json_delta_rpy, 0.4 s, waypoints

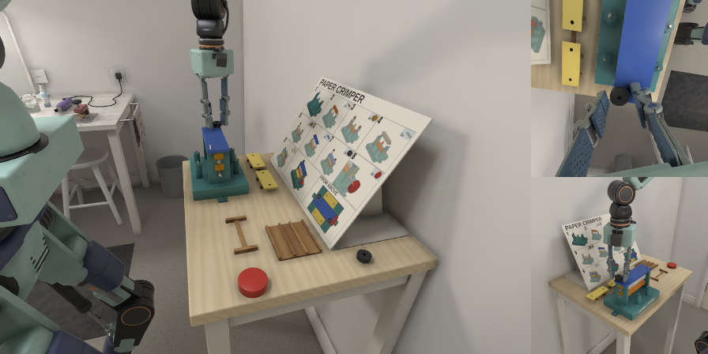R 408 288 155, 0 0 -100, -91 -41 0, 36. Base. Camera 329 -490 399, 25 84 -49, 96 -27 2

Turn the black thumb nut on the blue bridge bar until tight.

{"arm": {"position": {"x": 0.4, "y": 0.3, "z": 0.3}, "rotation": {"roll": -0.1, "pitch": 0.0, "yaw": 35.2}, "grip": 0.16}, "base": {"forward": -0.1, "left": -0.1, "turn_left": 0.0}}
